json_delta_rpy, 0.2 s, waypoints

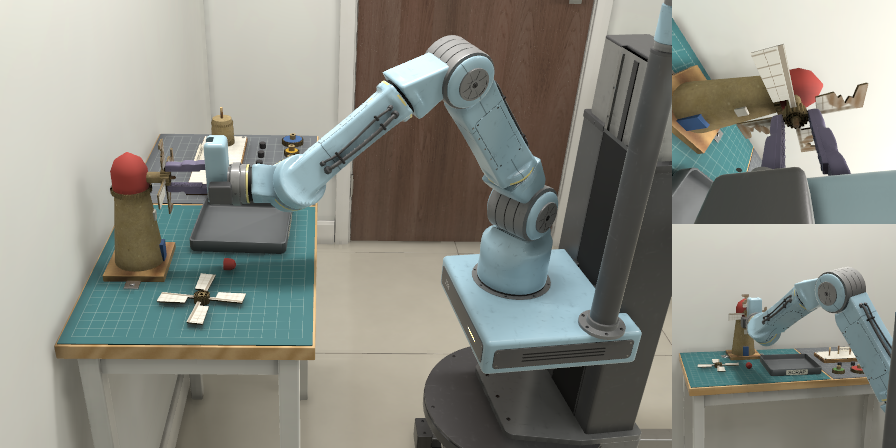R 736 176 153, 99 -12 -1, 1 1 100, 25. Base. Camera 644 1282 693, -13 -86 -49, -99 14 2

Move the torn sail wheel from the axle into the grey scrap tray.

{"arm": {"position": {"x": -50.9, "y": -2.8, "z": -10.0}, "rotation": {"roll": 3.5, "pitch": 6.3, "yaw": -3.1}, "grip": 0.26}, "base": {"forward": -0.4, "left": 0.1, "turn_left": 0.0}}
